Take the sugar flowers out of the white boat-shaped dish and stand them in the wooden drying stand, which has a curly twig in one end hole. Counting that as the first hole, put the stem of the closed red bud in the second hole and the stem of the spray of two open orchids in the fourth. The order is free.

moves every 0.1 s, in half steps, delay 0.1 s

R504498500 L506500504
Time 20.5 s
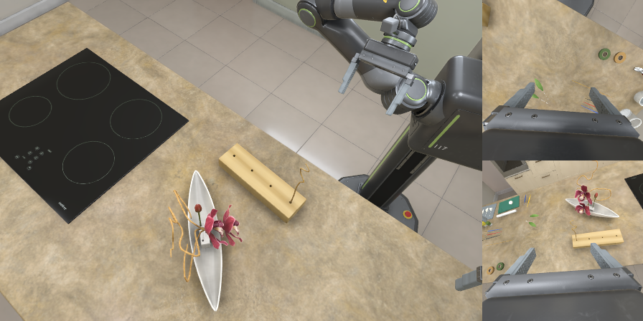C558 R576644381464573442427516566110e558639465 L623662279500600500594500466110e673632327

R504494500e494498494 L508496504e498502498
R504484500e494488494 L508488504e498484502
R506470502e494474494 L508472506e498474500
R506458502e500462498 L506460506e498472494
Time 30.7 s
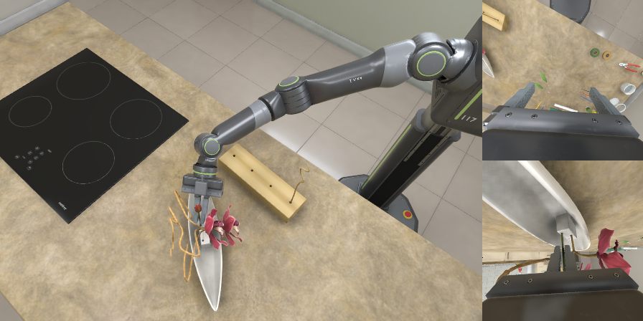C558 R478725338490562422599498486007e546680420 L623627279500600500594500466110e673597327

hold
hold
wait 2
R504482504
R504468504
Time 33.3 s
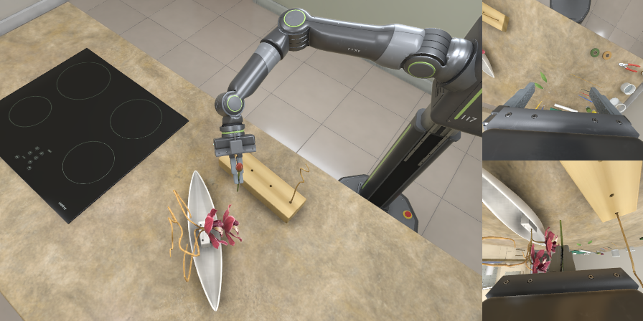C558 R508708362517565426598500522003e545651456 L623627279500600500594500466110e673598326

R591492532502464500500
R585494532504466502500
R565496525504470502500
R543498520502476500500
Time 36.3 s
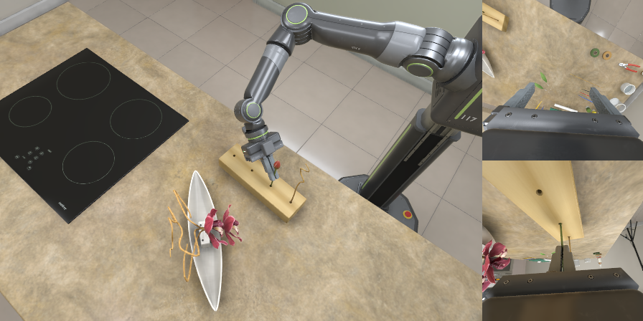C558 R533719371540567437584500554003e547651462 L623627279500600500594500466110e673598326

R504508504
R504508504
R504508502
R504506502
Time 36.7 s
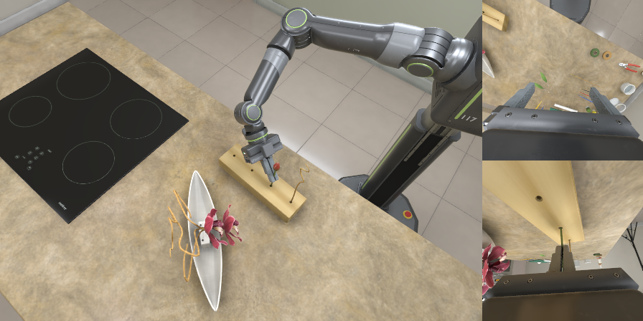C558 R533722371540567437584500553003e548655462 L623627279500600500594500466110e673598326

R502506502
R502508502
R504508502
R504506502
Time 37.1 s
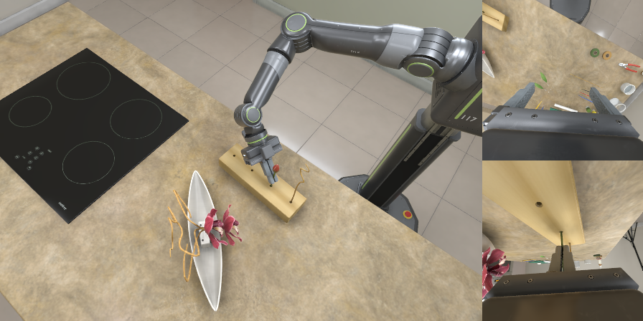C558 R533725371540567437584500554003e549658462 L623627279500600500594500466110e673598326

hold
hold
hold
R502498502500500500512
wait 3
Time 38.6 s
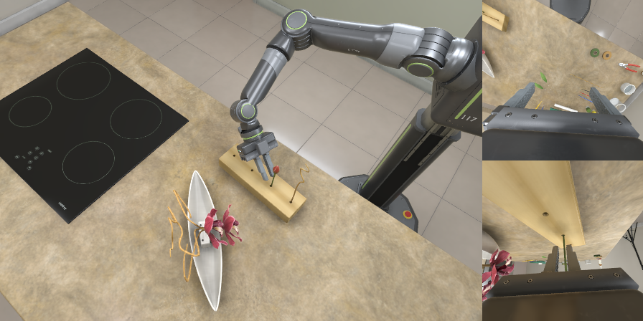C558 R528724375539567437585500552015e548656463 L623627279500600500594500466110e673598326

R433496469496528498500
R428500453494530498500
R422500445494530498500
R420502442494532498500
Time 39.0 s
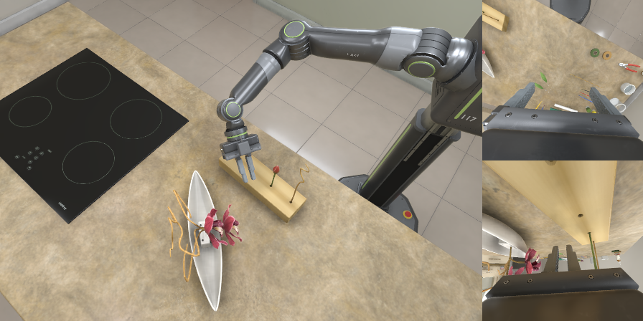C558 R512723369528564429593500537015e548664457 L623627279500600500594500466110e673598326

R420502442494532500500
R422502445496532500500
R426502449496530500500
R442500459496524500500
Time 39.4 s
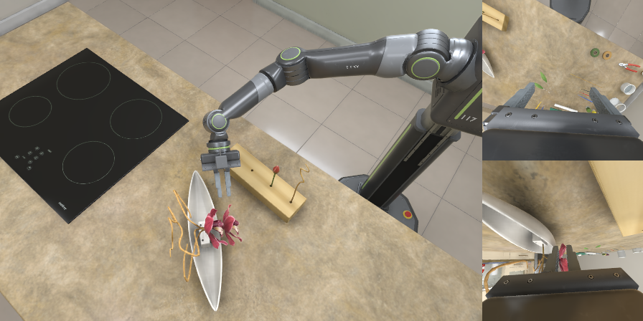C558 R492724355509561421599499511015e546677438 L623627279500600500594500466110e673598327

R459500472498516500500
R479498487498510500500
hold
R504496502
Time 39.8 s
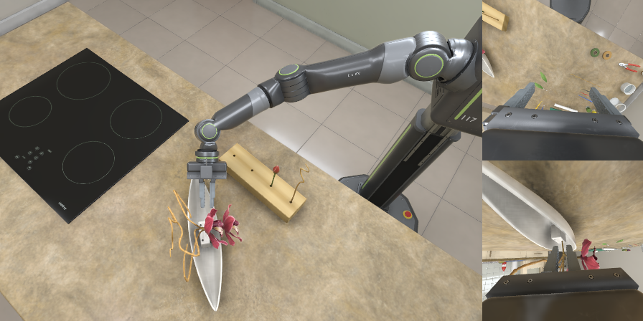C558 R483725349501559419600498500015e546678431 L623627279500600500594500466110e673598327

hold
hold
hold
hold
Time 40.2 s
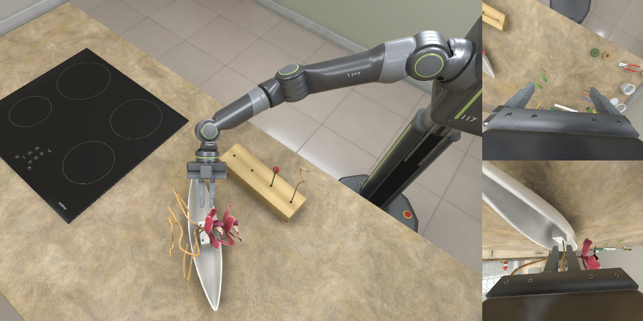C558 R483725349501559419600498500015e546678431 L623627279500600500594500466110e673598327

R504498498
hold
hold
R505500486500500502500
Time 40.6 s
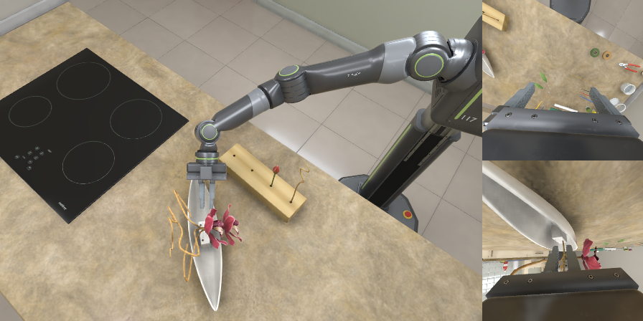C558 R483725349501559419600498500015e546678430 L623627279500600500594500466110e673598327

R505504470
R506506462
R504506462500498500500
R503506468
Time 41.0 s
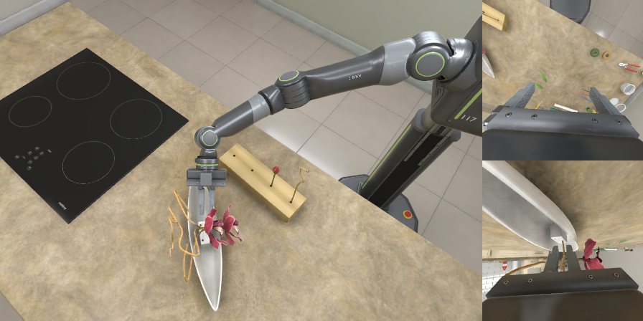C558 R483727343501559419600499500015e546680424 L623627279500600500594500466110e673598327

R505504474
R507504476
R507504476
R505504478
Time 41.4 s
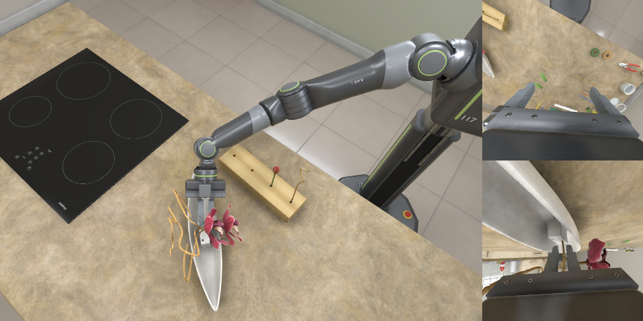C558 R483729336502559419600499501015e546681415 L623627279500600500594500466110e673598327

R505502480
R507500488
hold
hold
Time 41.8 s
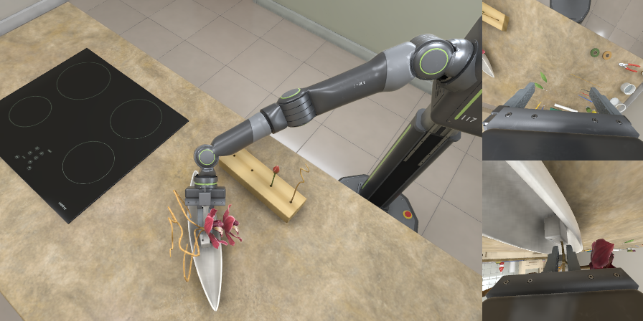C558 R483730331502559419600499501015e547680409 L623627279500600500594500466110e673598327

R506494504500500502497
hold
hold
hold
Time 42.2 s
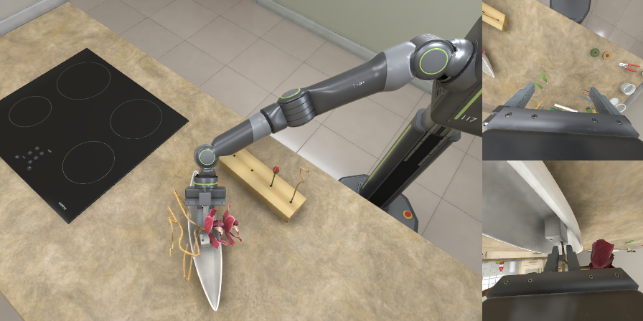C558 R483730331501559419600500501015e547680409 L623627279500600500594500466110e673598327

hold
R506496504500500500497
hold
R506494502500500500497
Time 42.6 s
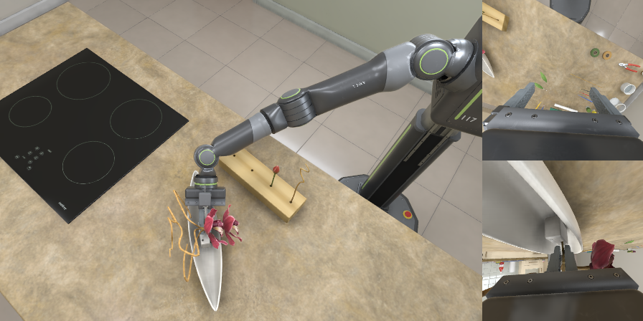C558 R483730331501559419600499501007e547680409 L623627279500600500594500466110e673598327

hold
hold
hold
hold
R506494502500502502507
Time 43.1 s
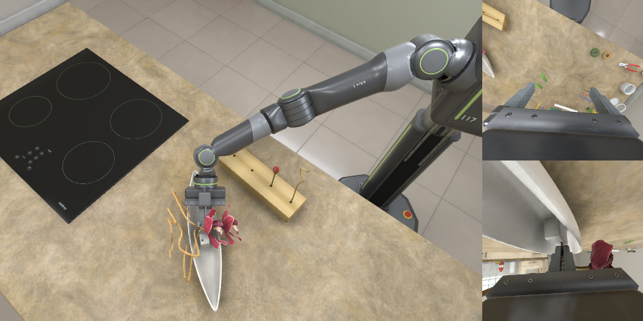C558 R483730331502559419600499501004e547680408 L623627279500600500594500466110e673598327

R506492502
R506482504500500500500
R506468504
R506462504
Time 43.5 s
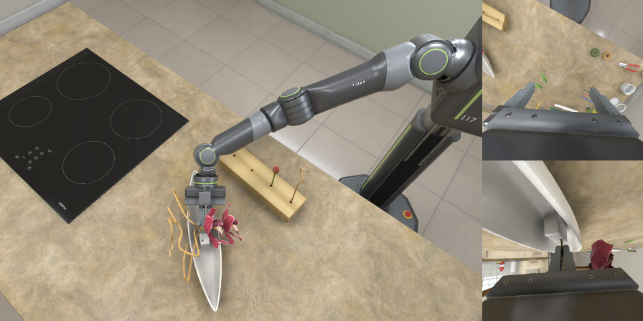C558 R483728331501559420600499501004e547680410 L623627279500600500594500466110e673598327

R506462502
R506464502
R506468502
R506480502
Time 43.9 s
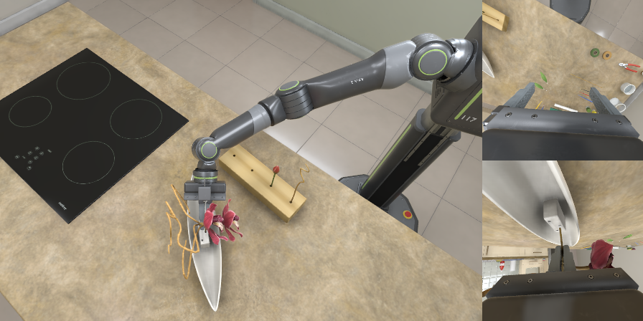C558 R483721331501559420600499501004e545679414 L623627279500600500594500466110e673598327

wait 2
R504496502
hold
R505488512
R505478528
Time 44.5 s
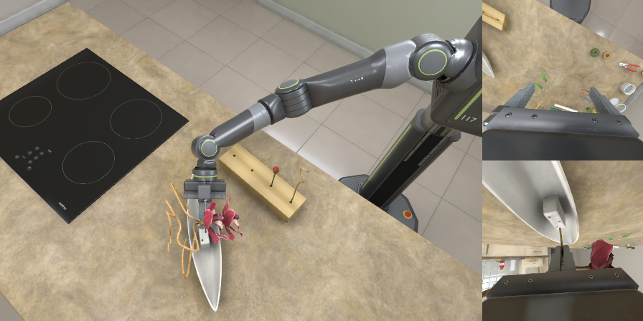C558 R483719331501559419600499501004e545678417 L623627279500600500594500466110e673598327

R508468550
R513462575
R522468589498494500500
R530480593498484498500
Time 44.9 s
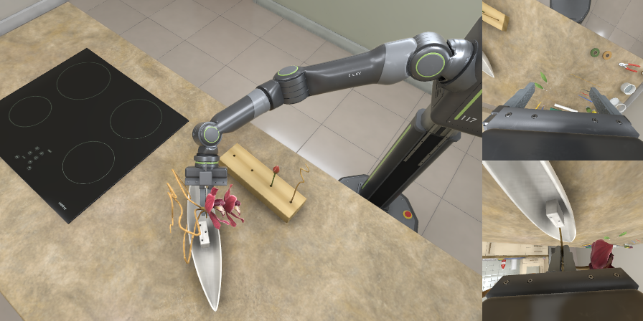C558 R485713344501559420600500501004e544672435 L623627279500600500594500466110e673598327

R536490594500478498500
R538496592500480498500
R540498594500482498500
R540498598500482498500
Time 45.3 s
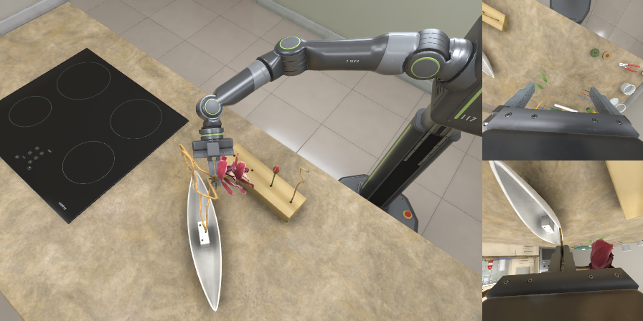C558 R491711362512559420599498514004e544665448 L623627279500600500594500466110e673598327

R540496600500480498500
R540496598500480498500
R536498588500482498500
R531502571500484498500
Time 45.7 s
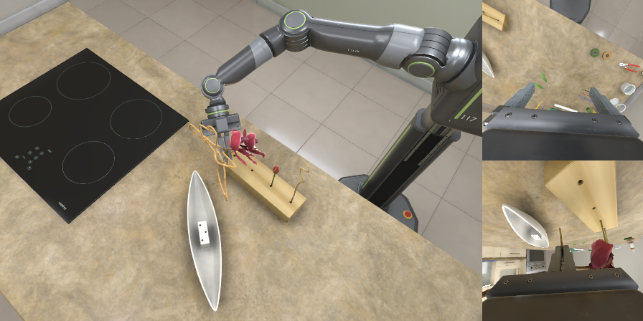C558 R499712383524559423596497528004e546653460 L623627279500600500594500466110e673598326

R526508553500488498500
R518518537
R513526525
R509528514
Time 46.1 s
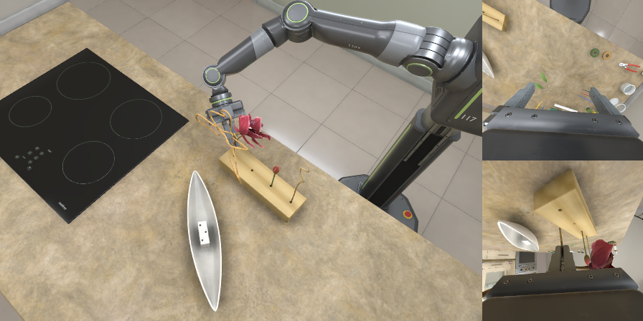C558 R503714396531559426593496536004e548650463 L623627279500600500594500466110e674598326

R506520506
R504508502
hold
hold
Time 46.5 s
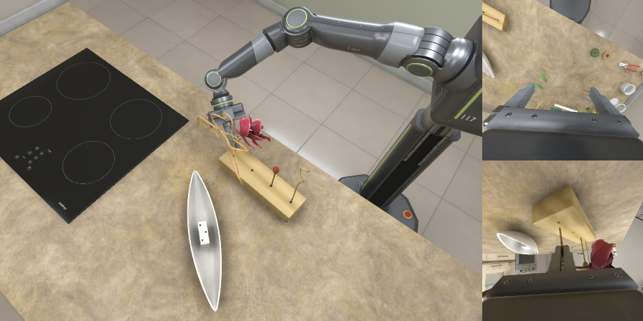C558 R504719397532559426593496536004e549655464 L623627279500600500594500466110e673598326

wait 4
R506496502
hold
hold
R504496502
R504500502
R504506500
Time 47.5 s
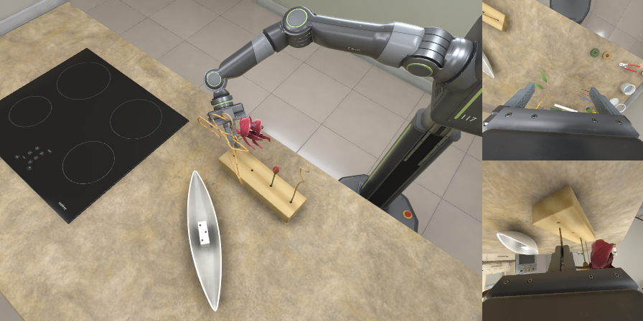C558 R504719397531559426593496536004e549655464 L623627279500600500594500466110e673598326

R504508500
R504508502
R504506502
R504506502
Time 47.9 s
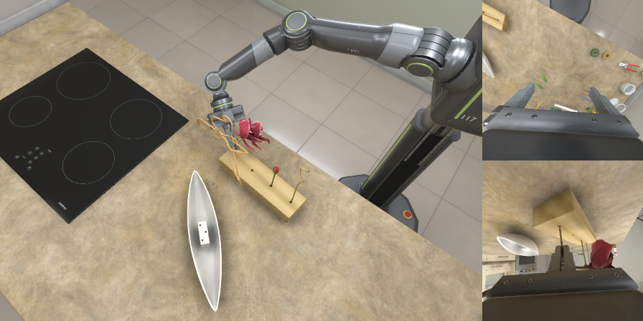C558 R504722397531559426593496536004e549658463 L623627279500600500594500466110e673598326

R506506502
R506506502
R504506502
R504508502
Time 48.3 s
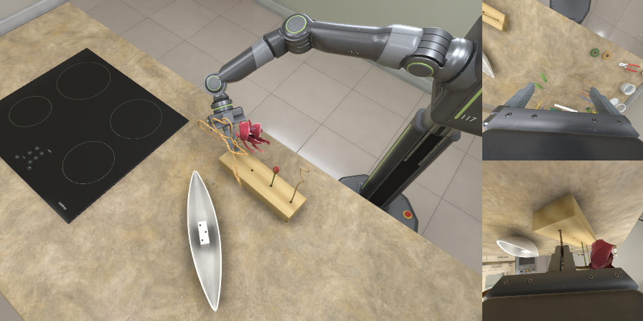C558 R504724397531559426593496536004e549660463 L623627279500600500594500466110e673598326

R504508500
R504506502
R504506502
R506506502
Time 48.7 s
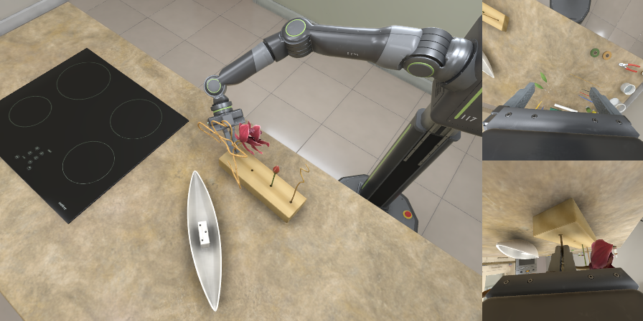C558 R504726397531559426593496536004e550663462 L623627279500600500594500466110e673598326

R506506500
R504508502
R504508502
R504508502
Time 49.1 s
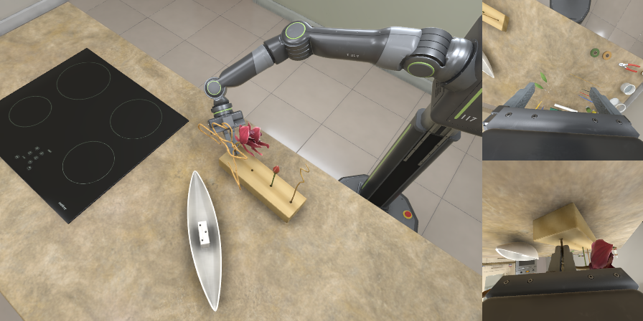C558 R504729397531559426593496536004e550665461 L623627279500600500594500466110e673598326

R504504500
hold
hold
R506498502500500500511
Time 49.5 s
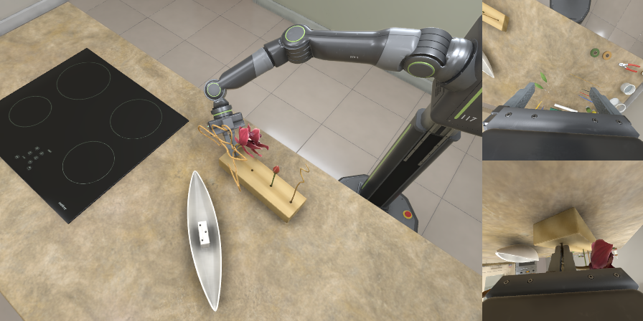C558 R504730397531559426593496536004e550667461 L623627279500600500594500466110e673598326

hold
hold
hold
R504496502
R497492516
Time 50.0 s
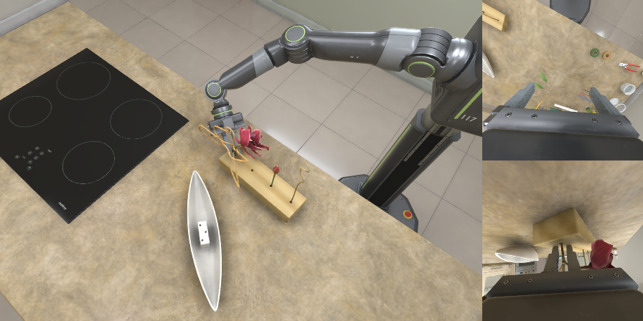C558 R504730397532559426593495536015e550667461 L623627279500600500594500466110e673598326

R491486530
R488482542
R486480549
R488480556
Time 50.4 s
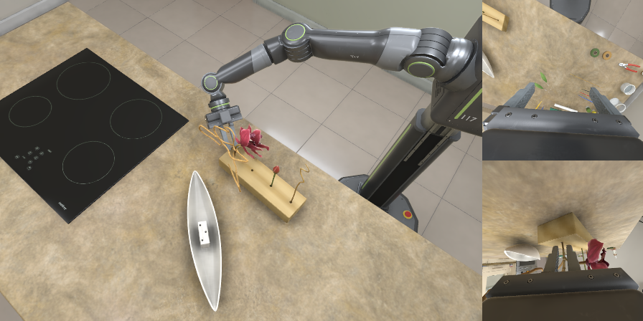C558 R501728404531559426593495536015e550666461 L623627279500600500594500466110e673598326

R493480558
R503478566
R511476577
R514476581
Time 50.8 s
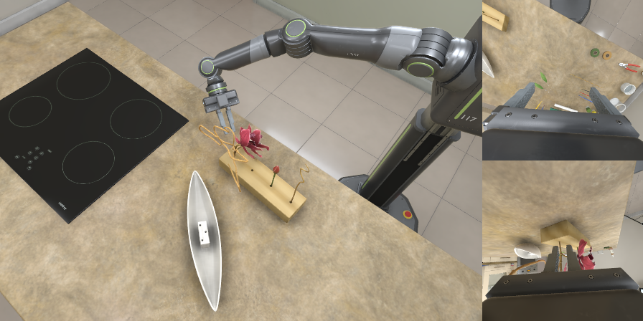C558 R499724418531559426593495536015e550663462 L623627279500600500594500466110e673598326

R515476579500500500540
R513480563500500500540
R512486541500500500540
R509492520500498500540
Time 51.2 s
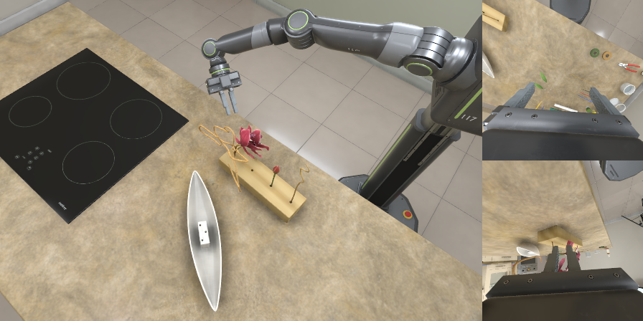C558 R501720434531559426593496536021e551659467 L623627279500600500594500466110e674598326

R506494506500500500540
R506496500500500500540
R508496500500500500540
R506496500500500500540
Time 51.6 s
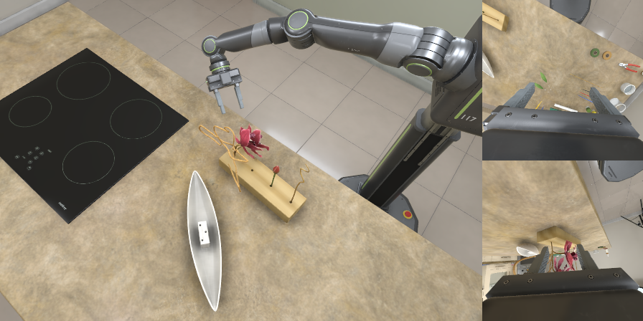C558 R501719436532559426593495536055e552659467 L623627279500600500594500466110e674598326

R506496500500500502540
R506498498500500502540
R506496500500500500537
R506496500
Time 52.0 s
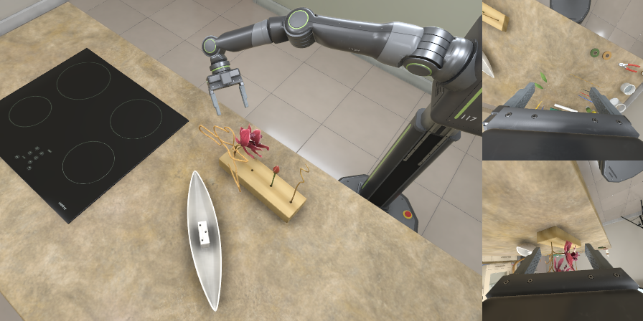C558 R501720435531559426593496536094e552659468 L623627279500600500594500466110e673598326

hold
hold
hold
hold
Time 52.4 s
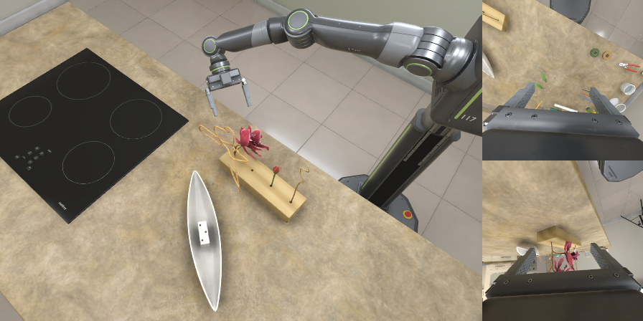C558 R501720435532559426593495536110e552659467 L623627279500600500594500466110e673598326

hold
hold
R508498498
hold
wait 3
